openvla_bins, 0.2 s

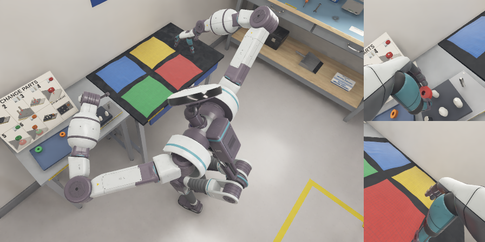R 18 -541 1769, -6 53 84, -87 -44 21, 119, tips 21 -14 152, 30 130 154, 6 130 155. L -552 -72 1457, -7 53 85, 73 61 -32, 35, tips 22 -28 153, 30 -83 154, 6 -85 154. Base. Camera 2158, 7 -54 -84

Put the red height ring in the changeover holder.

128 128 128 128 128 128 255 128 128 128 128 128 128 128 128 128 145 113 138 128 128 128 44 128 128 128 128 128 128 128 128 128 128 128 128
